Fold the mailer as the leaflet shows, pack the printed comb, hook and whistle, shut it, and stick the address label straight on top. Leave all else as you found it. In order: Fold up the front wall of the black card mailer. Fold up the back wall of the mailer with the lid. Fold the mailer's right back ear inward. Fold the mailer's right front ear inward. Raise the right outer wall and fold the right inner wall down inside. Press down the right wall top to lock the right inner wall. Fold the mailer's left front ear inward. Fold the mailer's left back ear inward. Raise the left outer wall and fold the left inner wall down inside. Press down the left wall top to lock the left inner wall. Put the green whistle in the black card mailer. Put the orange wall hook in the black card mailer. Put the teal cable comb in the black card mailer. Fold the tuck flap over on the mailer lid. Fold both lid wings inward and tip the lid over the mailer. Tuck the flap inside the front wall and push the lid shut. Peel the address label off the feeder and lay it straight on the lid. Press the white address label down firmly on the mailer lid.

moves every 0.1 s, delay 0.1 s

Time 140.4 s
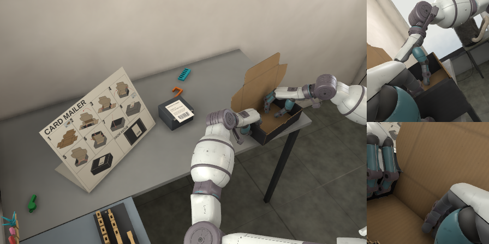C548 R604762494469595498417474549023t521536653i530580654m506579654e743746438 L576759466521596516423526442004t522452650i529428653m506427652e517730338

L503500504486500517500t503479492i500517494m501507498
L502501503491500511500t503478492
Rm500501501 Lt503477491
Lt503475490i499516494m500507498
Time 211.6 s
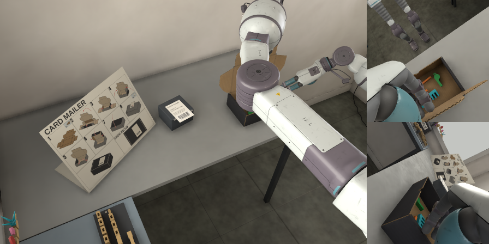C548 R625745515461586534414480452021t521538653i529578655m506579655e752720444 L577699523479584550467445577017t522461653i530423654m506424654e552650415

Lt499496500i500504500m500505500
Lt500496500i500505500m500505500
Lt500496500i500505500m500501500
Lt500501500i500505500
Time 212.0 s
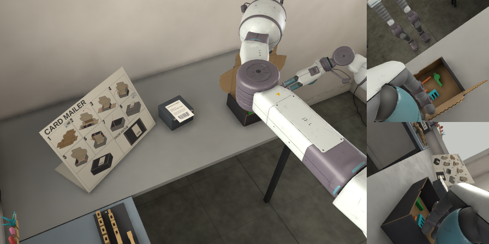C548 R625745515461586534414480453021t521538653i530578655m506579655e752720444 L577699523479584550467445577009t521458653i530429655m506429655e552650415

Ri502499500 Lt500499500i500501500m500501499
Lt501493498i500504498m500504499
Lt501485496i500507497m500505498
Lt502481494i500510496m500507497
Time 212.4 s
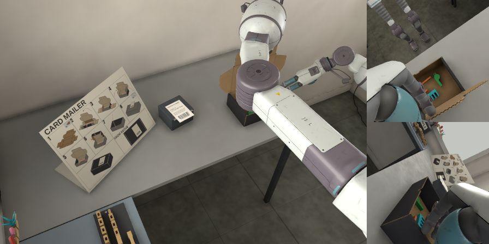C548 R625745515461586534414480453021t521538653i530578655m506579655e752720444 L577699523479584550467446577005t521456653i530431654m506430655e552650415

hold
Lt502486495i499510496m501508496
hold
hold
Lt501487496m500508497
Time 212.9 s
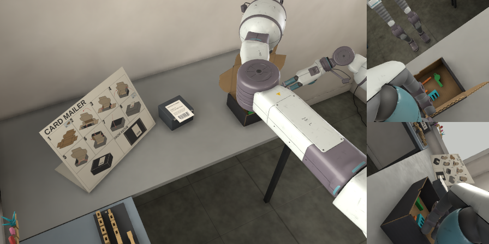C548 R625745515461586534414480453021t521538653i530578655m506579655e752720444 L577699523479584550467446577002t522453652i530432654m506430654e553650415

Ri501499499
hold
hold
hold
L500501500502499501500
